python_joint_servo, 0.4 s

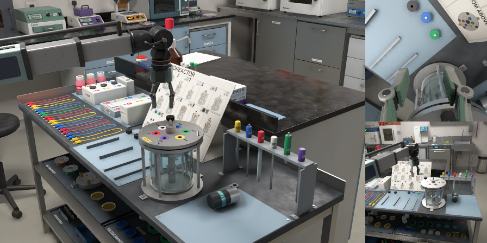R joints 16 94 136 136 0 -94 115, 750 -202 1000, 0 0 -100, 76 -65 0, 47. Torso joints 681. Base. Camera -18 -1361 1501, 55 75 -38, 80 -60 -2
arm.servo_j([0.280, 1.649, 0.136, 0.136, -0.002, -1.649, 2.004])
arm.gripper.move(0.047)
torso.move(0.681)
base.move(0.000, 0.000, 0.000)

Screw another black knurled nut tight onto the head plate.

arm.servo_j([0.212, 1.563, 0.137, 0.137, -0.004, -1.562, 1.349])
arm.gripper.move(0.046)
